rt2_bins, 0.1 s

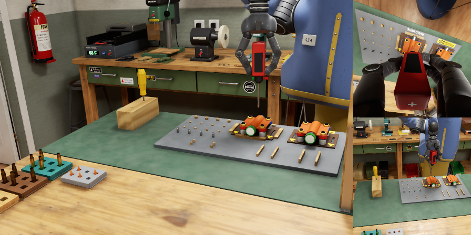R 528 1 223, 11 9 -99, -59 81 1, 36, tips 0 -29 177, 15 29 178, -15 30 178. Camera 1515 795 515, -59 -74 -34, -77 64 -6

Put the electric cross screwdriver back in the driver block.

0 139 112 128 128 128 126 220 128 128 128 128 128 128 128 128 128
